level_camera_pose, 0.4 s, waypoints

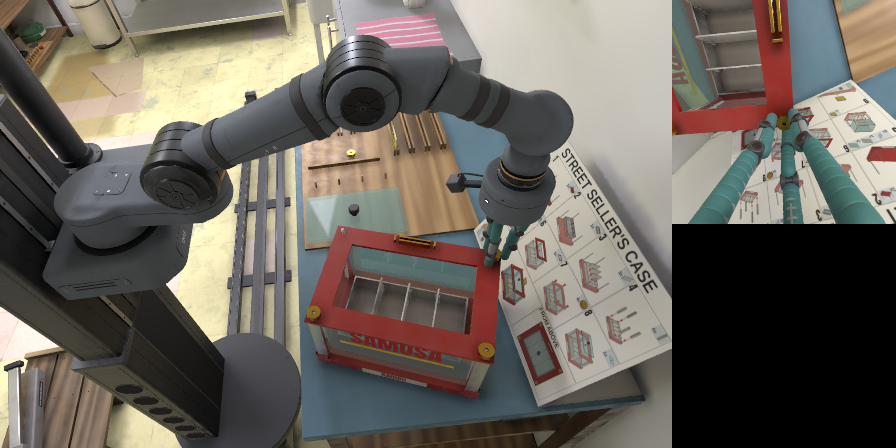R 222 673 456, 0 100 1, -37 -1 93, 22. Base. Camera 875, -8 77 63, 99 10 0
R556668364500600501463499593022 B500500500

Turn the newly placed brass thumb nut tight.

R556669364499600500555500583000
